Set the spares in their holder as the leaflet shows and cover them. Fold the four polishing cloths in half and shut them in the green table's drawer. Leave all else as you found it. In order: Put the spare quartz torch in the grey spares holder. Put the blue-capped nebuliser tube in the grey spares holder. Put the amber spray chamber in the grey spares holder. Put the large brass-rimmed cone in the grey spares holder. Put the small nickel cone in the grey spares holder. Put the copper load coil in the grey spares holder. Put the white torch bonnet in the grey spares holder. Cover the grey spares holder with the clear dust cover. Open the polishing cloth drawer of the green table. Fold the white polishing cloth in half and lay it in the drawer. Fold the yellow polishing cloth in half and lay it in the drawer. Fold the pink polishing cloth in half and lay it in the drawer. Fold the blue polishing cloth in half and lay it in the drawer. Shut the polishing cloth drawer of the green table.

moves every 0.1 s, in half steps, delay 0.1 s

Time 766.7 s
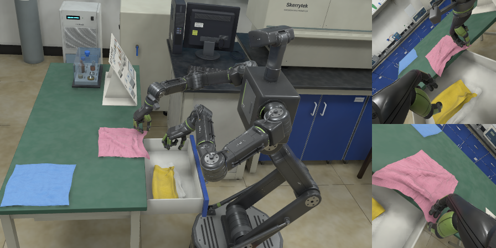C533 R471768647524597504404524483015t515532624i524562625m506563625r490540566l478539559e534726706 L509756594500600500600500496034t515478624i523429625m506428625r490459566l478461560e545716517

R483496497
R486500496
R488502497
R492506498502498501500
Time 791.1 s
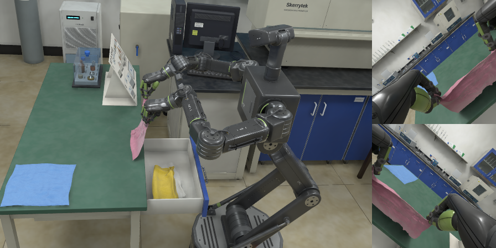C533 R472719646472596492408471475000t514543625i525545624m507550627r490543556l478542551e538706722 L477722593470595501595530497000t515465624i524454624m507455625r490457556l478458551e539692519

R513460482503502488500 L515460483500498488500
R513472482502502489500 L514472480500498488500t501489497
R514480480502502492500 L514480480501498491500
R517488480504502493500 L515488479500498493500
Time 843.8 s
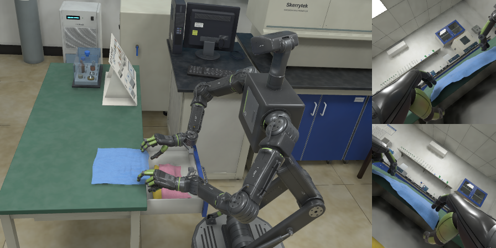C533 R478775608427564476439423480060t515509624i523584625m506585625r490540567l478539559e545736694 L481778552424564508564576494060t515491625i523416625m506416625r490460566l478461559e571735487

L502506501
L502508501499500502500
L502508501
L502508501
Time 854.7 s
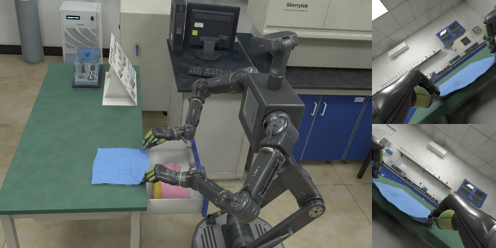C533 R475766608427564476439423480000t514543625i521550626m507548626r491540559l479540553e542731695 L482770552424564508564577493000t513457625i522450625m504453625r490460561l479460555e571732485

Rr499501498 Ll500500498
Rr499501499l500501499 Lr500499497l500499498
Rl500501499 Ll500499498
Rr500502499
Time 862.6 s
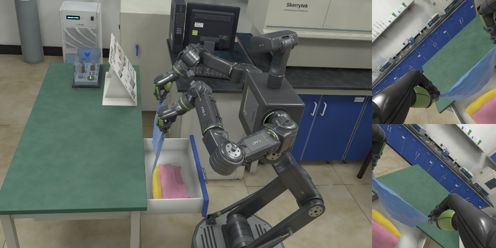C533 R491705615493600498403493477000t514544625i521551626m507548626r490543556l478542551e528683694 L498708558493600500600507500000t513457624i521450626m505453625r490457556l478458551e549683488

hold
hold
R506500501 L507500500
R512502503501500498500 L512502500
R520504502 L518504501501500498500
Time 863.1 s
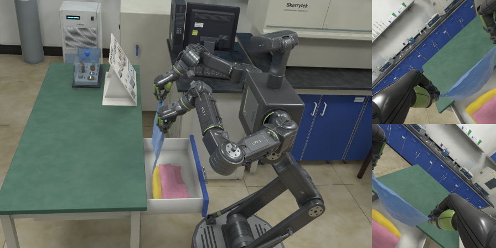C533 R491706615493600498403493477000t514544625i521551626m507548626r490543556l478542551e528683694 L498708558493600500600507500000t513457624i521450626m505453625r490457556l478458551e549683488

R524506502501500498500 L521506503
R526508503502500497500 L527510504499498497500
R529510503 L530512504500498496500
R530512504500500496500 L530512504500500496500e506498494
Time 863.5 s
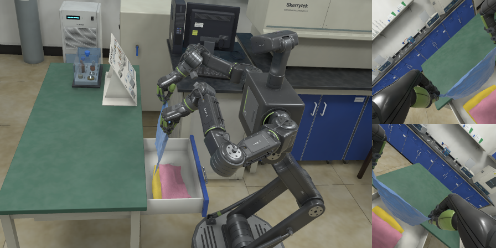C533 R496707616495600499403495477000t514544625i521551626m507548626r490543556l478542551e528684695 L502710559494600500600506501000t513457624i521450626m505453625r490457556l478458551e550684488

R530514504e506500506 L529512503
R529514503502500497500 L529514503499500497500
R527512502502500497500 L529514503500500496500
R527516502500500496500 L527516502500500496500
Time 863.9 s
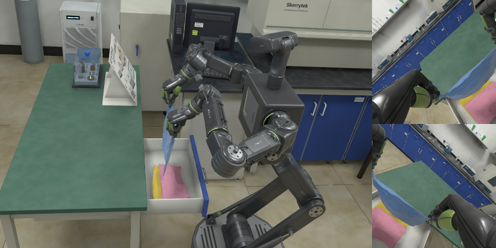C533 R502711616497600500403497477000t514544625i521551626m507548626r490543556l478542551e529684696 L508713560497600500600503501000t513457624i521450626m505453625r490457556l478458551e551684487

R526516503500500496500 L524516502500500496500
R526516503502500497500 L524518502500500496500
R524516502502500497500 L526518503500500496500
R524518502500500496500 L524518502500500496500
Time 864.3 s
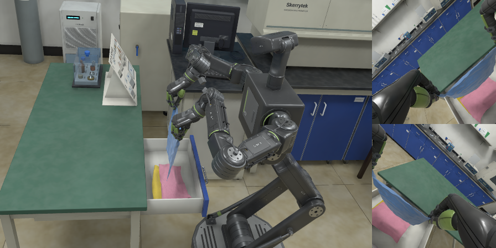C533 R507715617500600500403500477000t514544625i521551626m507548626r490543556l478542551e529685697 L514717560500600500600500501000t513457624i521450626m505453625r490457556l478458551e551686486

R524520502501500494500 L524518502500500496500
R524520502 L524520502500500496500
R525522501502500497500 L524522502500500496500
R524522502501500494500 L522522501500500496500
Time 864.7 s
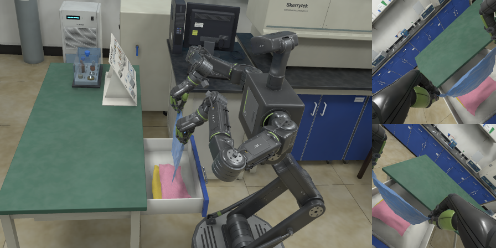C533 R512719618503600501403503477000t514544625i521551626m507548626r490543556l478542551e530687697 L519722561503600501600497501000t513457624i521450626m505453625r490457556l478458551e551688486

R522522501501500494500 L521522503499500495500
R521524500500500496500 L520524502499500495500
R520526502502500497500 L520526502
R518524501 L518526501501500498500
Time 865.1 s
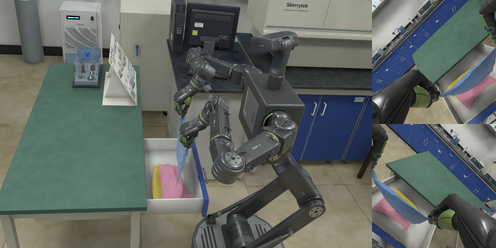C533 R517725618507600502403507478000t514544625i521551626m507548626r490543556l478542551e530690698 L523727561507600500600493501000t513457624i521450626m505453625r490457556l478458551e551690486

R516524500501500498500 L515524502501500498500
R515526502 L513526501
R512528503 L512528503
R511530502 L511528502
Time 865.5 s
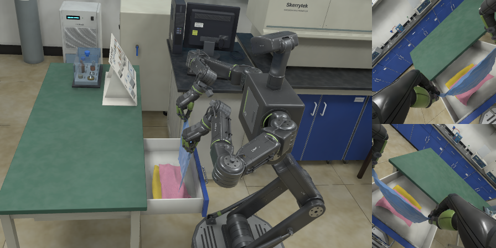C533 R520731618508600503403509478000t514544625i521551626m507548626r490543556l478542551e530693698 L526733562508600501600492501000t513457624i521450626m505453625r490457556l478458551e552694485

R509528501 L509528501
R504526500 L503526499
R496524500499500502500 L496524500e503508499
R487522499498500503500 L487520499501500503500
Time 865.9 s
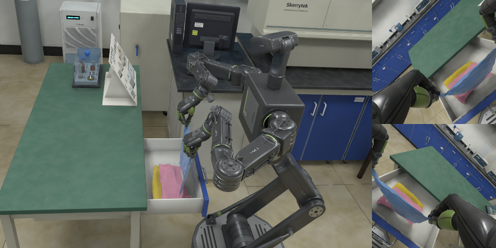C533 R521737618509600503403509478000t514544625i521551626m507548626r490543556l478542551e530697698 L528740562508600500600492501000t513457624i521450626m505453625r490457556l478458551e552698485

R478520499500500504500 L479518497500500504500
R476518498500500504500e502506504 L474518497500500504500
R476516498500500504500e502504504 L474518497500500504500
R476516498500500504500e502508504 L476514498500500504500
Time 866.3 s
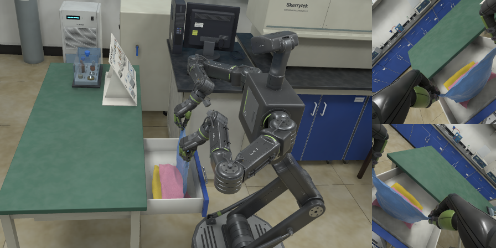C533 R517742618506600502403506477000t514544625i521551626m507548626r490543556l478542551e531699699 L523745561506600500600494501000t513457624i521450626m505453625r490457556l478458551e553700485

R476516498498500503500 L477514496500500504500
R476514498498500503500 L476516498
R476514498500500504500 L476514498500500504500
R477514496 L476514498
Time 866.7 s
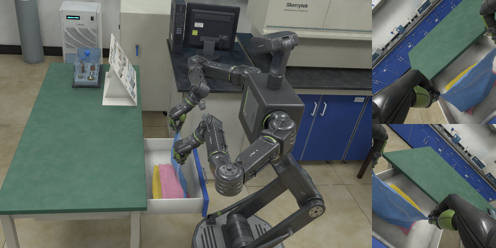C533 R511746618504600501403504478000t514544625i521551626m507548626r490543556l478542551e532701699 L517749561504600500600496500000t513457624i521450626m505453625r490457556l478458551e554702485

R479516497498500503500 L477514496501500503500
R479518497498500503500 L479516497501500503500
R478518499 L479516497500498504500
R479516497501500503500 L478516499
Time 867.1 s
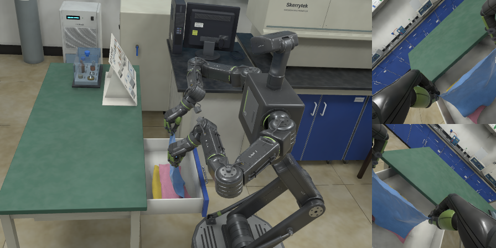C533 R505750617501600500403501478000t514544625i521551626m507548626r490543556l478542551e532704699 L512752560502600500600498500000t513457624i521450626m505453625r490457556l478458551e554704485

R479518500500500504500 L478518499501500503500
R482516499 L480516498
R484514500 L485514498500500504500
R489510498499500502500 L489510498
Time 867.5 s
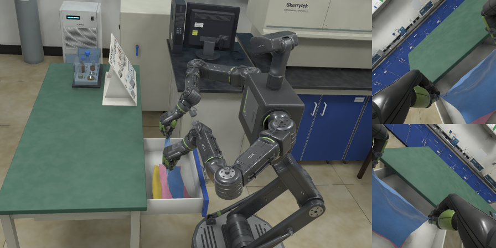C533 R500754616500600500403500477000t514544625i521551626m507548626r490543556l478542551e532706699 L506757560500600500600500501000t513457624i521450626m505453625r490457556l478458551e554707485

R494506499 L494506499
R498502499
hold
L502498501
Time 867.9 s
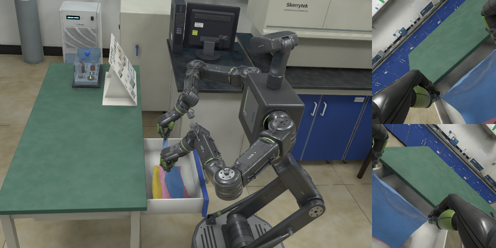C533 R498756616499600500403499477000t514544625i521551626m507548626r490543556l478542551e532707698 L504758559498600500600502501000t513457624i521450626m505453625r490457556l478458551e554708486

hold
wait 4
R498500499501500503500 L498502499
R494504499 L494504499
R489508498 L492508498
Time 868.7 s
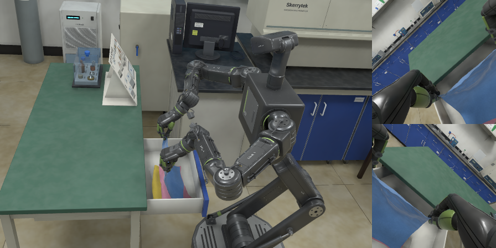C533 R498756616498600500403498477000t514544625i521551626m507548626r490543556l478542551e532707698 L504759559498600500600502501000t513457624i521450626m505453625r490457556l478458551e554708486

R486512496499500502500 L488512497499500502500
R486516496 L486516496e497504505
R486518496499500502500 L485518498501500503500e499504502
R486518496e497504494 L485520498e499506502
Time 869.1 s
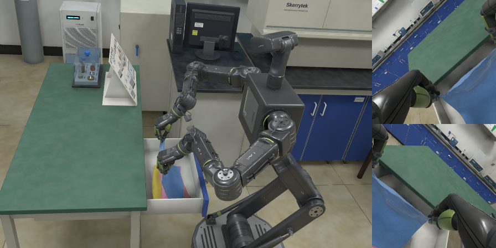C533 R494760615497600500403497477000t514544625i521551626m507548626r490543556l478542551e532709697 L501762559497600500600503501000t513457624i521450626m505453625r490457556l478458551e554709487

R486520496501500503500e495504493 L488522497
R488522497 L488522497
R488524500499500502500 L489524498
R491524499 L491526499
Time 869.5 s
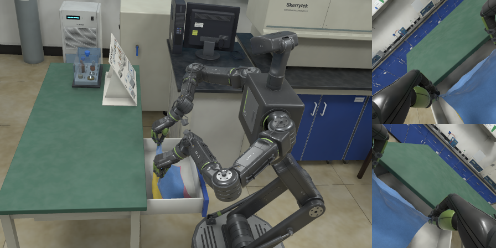C533 R491765615496600500403496477000t514544625i521551626m507548626r490543556l478542551e531710696 L497768558497600500600503501000t513457624i521450626m505453625r490457556l478458551e553711487

R496526500 L496524500
R504522500 L503520499
R513516501 L513516501
R522512501 L521512503
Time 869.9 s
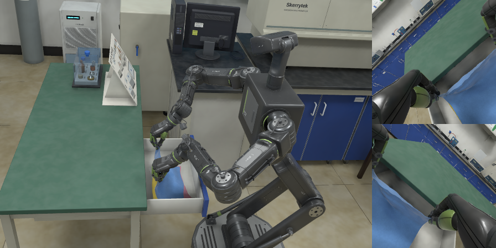C533 R490770615496600499403496477000t514544625i521551626m507548626r490543556l478542551e532713696 L497773558497600500600503501000t513457624i521450626m505453625r490457556l478458551e554714488

R529512503 L529512503
R530512504 L529512503
R529514503 L527514502
R524514502501500498500 L525516501
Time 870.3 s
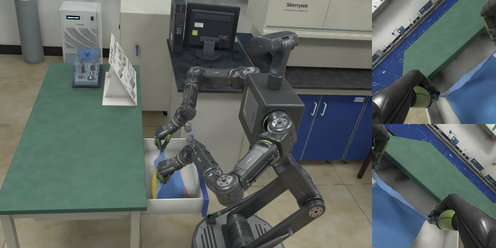C533 R496773615496600499403496477000t514544625i521551626m507548626r490543556l478542551e534715697 L502776559496600500600504501000t513457624i521450626m505453625r490457556l478458551e555716488

R524516502 L524516502
R524516502e503504502 L524516502499500497500
R524516502501500498500 L524516502
R522514501 L522514501
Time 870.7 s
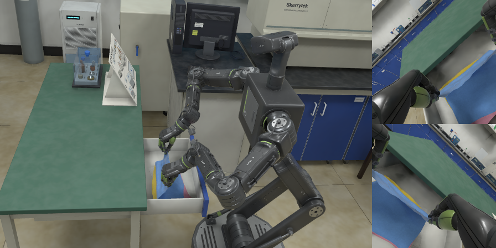C533 R500777616497600500403497477000t514544625i521551626m507548626r490543556l478542551e535717697 L507780559498600500600502501000t513457624i521450626m505453625r490457556l478458551e557719487

R524516502499500497500 L524516502501500498500e504504498
R524516502 L524516502
R524516502501500498500 L521516503499500497500
R522516501501500498500 L522518501
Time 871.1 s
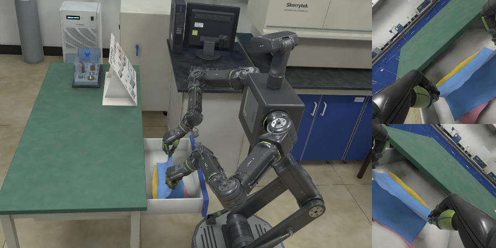C533 R505781616498600500403498478000t514544625i521551626m507548626r490543556l478542551e537719698 L512784560499600500600501501000t513457624i521450626m505453625r490457556l478458551e558720487

R522518501 L522518501
R521518503 L522518501
R521518503 L521516503
R520516502 L519516504
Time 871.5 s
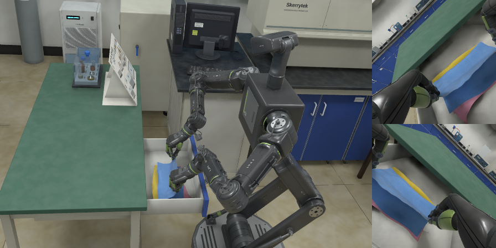C533 R510785617499600500403499478000t514544625i521551626m507548626r490543556l478542551e538722698 L517788560500600500600500500000t513457624i521450626m505453625r490457556l478458551e560723487

R518516501501500503500 L515514502501500503500
R512510500500500504500 L512512500500500504500
R509508501498500503500 L509508501500500504500
hold
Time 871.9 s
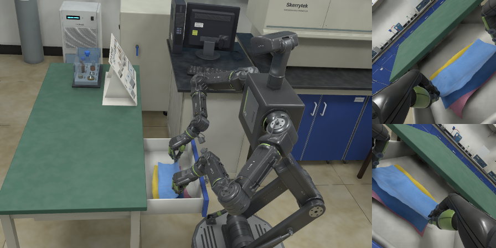C533 R513789617497600500403497478000t514544625i521551626m507548626r490543556l478542551e540725698 L519791561497600500600503500000t513457624i521450626m505453625r490457556l478458551e562726487

hold
hold
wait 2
R503502499501500503500 L503502499501500503500
R504504500499500506500 L503506499501500505500
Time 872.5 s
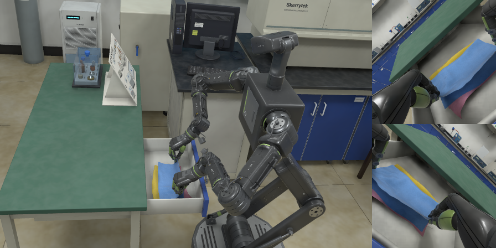C533 R513789617496600499403496478000t514544625i521551626m507548626r490543556l478542551e540725698 L520792561497600500600503500000t513457624i521450626m505453625r490457556l478458551e562727487

R504508500498498508500 L504510498500500507500
R506510501498498508500 L503508499499500509500
R504508500499500506500 L504508500499500509500
R504506500500500504500e499502497 L504506500
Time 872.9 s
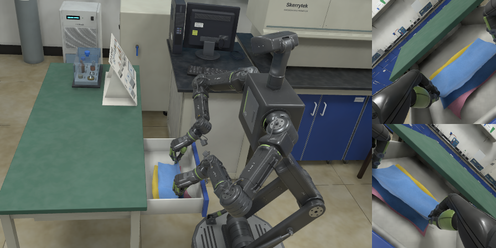C533 R513792617491600498403491477000t514544625i521551626m507548626r490543556l478542551e542727699 L520794561491600500600509500000t513457624i521450626m505453625r490457556l478458551e564728487

R503502499500500504500 L503502499501500503500
hold
R502498501500500500500
R502498501
hold
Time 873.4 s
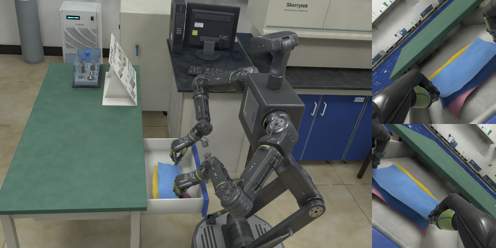C533 R513792617489599498403489477000t514544625i521551626m507548626r490543556l478542551e542728698 L520795561489599500599511500000t513457624i521450626m505453625r490457556l478458551e565730487

hold
hold
Rt503525490m498489494 Lt505478490i499514494m500509494r499500500
R503496499t502512495i500494497m499498497r500498502l500499501 L504496500t504490495i501505498m501501497r500502502l500501501
R505496499t501494499i502508500m500511500r500498506l501498505 Lt501506499i500490501m501486501r500502506l501502505
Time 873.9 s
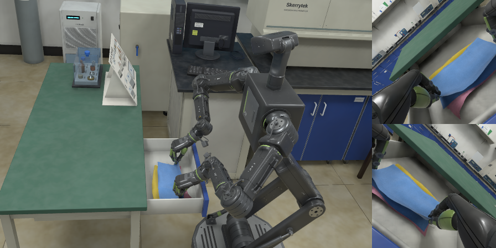C533 R513792617489599498403489477000t515543625i521550626m508548626r490543556l478542551e542728698 L520795561489599500599511500000t516457625i526452625m507453625r490457556l478458551e565730487

R507496500t500488499i502514500m499516500l501498508 L506496501t499514500i498484501m499486501r500502509l501502507
R508496502t500483499i501517500m500516500r500499504 L507498500t500516501i500483501m500486501
R506498501i500510500r500500502 L507498500i499490499r500500504l500501504
R507498500t500495500i500503500m500503500r500500502 L507498500t500503500i499497499l500500502
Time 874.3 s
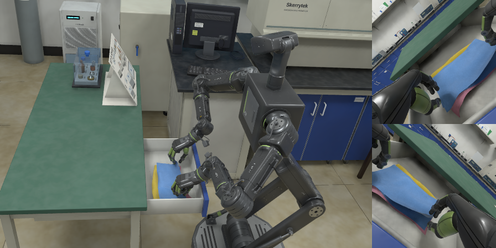C533 R515792617489599498403489477020t515530624i524566626m507565625r490540562l479539558e542728699 L521794561489599500599511500019t515471624i524435626m507437625r490460565l479460558e565730487

R507498500i500498500r500500502 L506498501l500500501
R506498501r500500502 L504498500
Rm500499500r500500502 L504498500
hold
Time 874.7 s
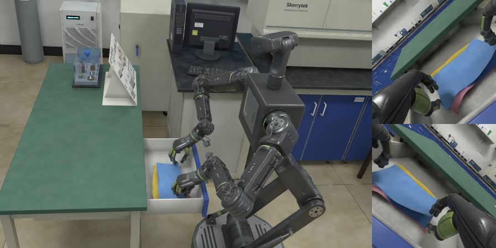C533 R515792617489599498403489477023t515528624i524565626m507566625r490540565l479540559e543728699 L522794561489599500599511500022t515472624i523434625m507435625r490460566l479461560e565730487

R503498499
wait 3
R504498500501500498500
R506498501501500494500
R508498502501500491500
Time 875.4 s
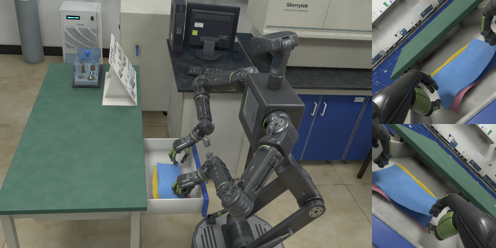C533 R516792618490599498403490477022t515528624i524565626m507565625r490540566l479540559e543728699 L522794561489599500599511500022t515472624i523434625m507435625r490460566l479461560e566730487

R509498505502500489500
R510496506503500490500
R510496506502502492500
R510498506502502492500
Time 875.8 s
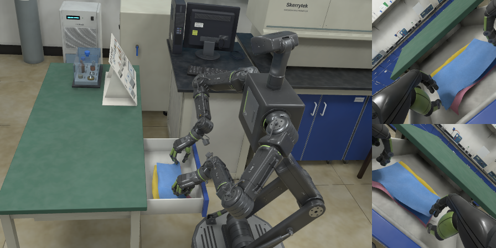C533 R517792618496600499403496477022t515528624i524565626m507565625r490540566l479540559e542727699 L522794561489599500599511500022t515472624i523434625m507435625r490460566l479461560e566730487

R508496507501500491500
R507496508501500491500
R507494508502500492500
R507492508503500495500
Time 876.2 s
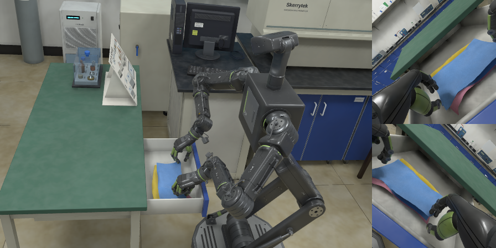C533 R519792620503600500403503478022t515528624i524565626m507565625r490540566l479540559e542725700 L522794561489599500599511500022t515472624i523434625m507435625r490460566l479461560e566730487

R505492507502500497500
R505492507500500496500
R502492508
R501494505501500498500
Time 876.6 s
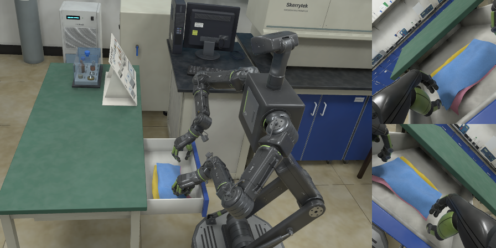C533 R521790622508600502403508478022t515528624i524565626m507565625r490540566l479540559e542723702 L522794561489599500599511500022t515472624i523434625m507435625r490460566l479461560e566730487

hold
hold
hold
R502492501 L503492499
R500484500 L503484499e494490499
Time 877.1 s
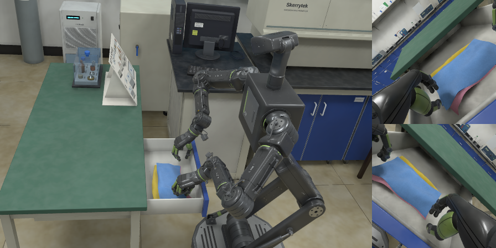C533 R521790622508600502403509478022t515528624i524565626m507565625r490540566l479540559e543723702 L522794561489599500599511500022t515472624i523434625m507435625r490460566l479461560e566730487

R497476501499500502500 L503476499e492486498
R497470501500500504500 L503472499
R496466500500500504500 L503464499
R495462497499500506500t500499500i500501500m500501500e492482502 L502460497t500501500i500499500m500499500
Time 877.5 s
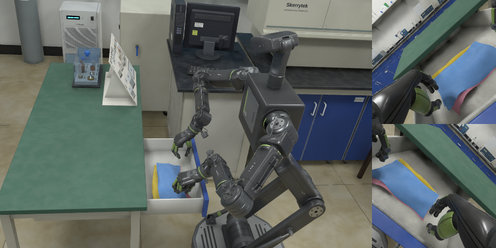C533 R520786623508600502403508478022t515528624i524565626m507565625r490540566l479540559e542721703 L522791561489599500599511500022t515472624i523434625m507435625r490460566l479461560e565728486

R494460499499500506500 L500458496499500502500
R494462499498500508500t500498500i500502500m500502500 L499458495t500502500i500498500m500498500
R494464499498500508500 L498458496499500502500
R493464496497500510500t500498500i500502500m500502500 L497458494500500504500t500502500i500498500m500498500
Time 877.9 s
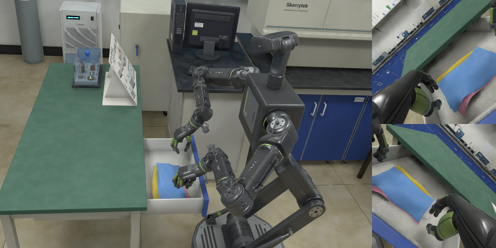C533 R518777622502600501403502477024t515527624i524566626m507566625r490540566l479540559e541717704 L522781560489599500599511500024t515473624i523433625m507434625r490460566l479461560e564724485

R493468496498502511500 L493460492500500504500e496476491
R490470497498502511500t500498500i500502500m500502500 L493462492500500504500t500502500i500498500m500498500e494474490
R487472495498500511500 L491462492
R488474493497502512500t500498500i500502500m500502500 L489462491501500503500t500502500i500498500m500498500
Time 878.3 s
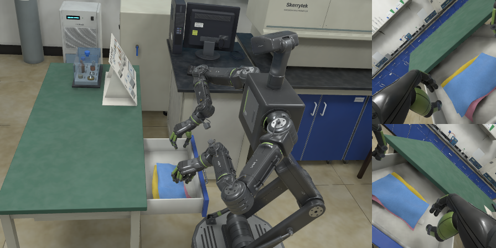C533 R516770622495600499403495478028t515525624i524569626m507568625r490540566l479540559e541716704 L520773558486599500599514500028t515475624i523431625m507432625r490460566l479461560e563720483

R489476491497502512500 L486462487
R486478492497502512500t500498500i500502500m500502500 L485464486499500502500t500502500m500498500
R484482491498502511500 L484468488498500503500i500499500
R486486492497502510500 L484474491t500502500
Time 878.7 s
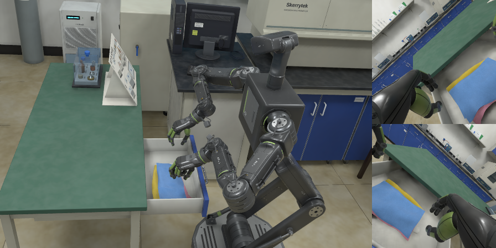C533 R512765620486599497403485480032t515523624i524571626m507571625r490540566l479540559e540716703 L517765556484599500599516500032t515477624i523429625m507429625r490460566l479461560e563715480

R490488494498502508500 L489480491501500503500
R493492496499500506500 L492484493
hold
hold
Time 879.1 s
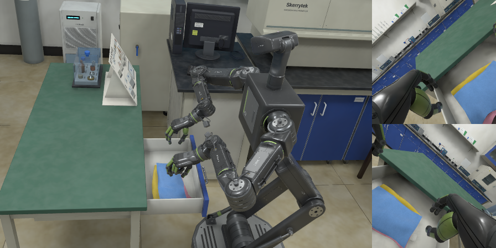C533 R509763618480598496404479481034t515522624i524572626m507571625r490540566l479540559e539716702 L514761554482598500598518500035t514478624i523429625m507429625r490460566l479461560e564712479

hold
B496500500
B485500500
B469500500
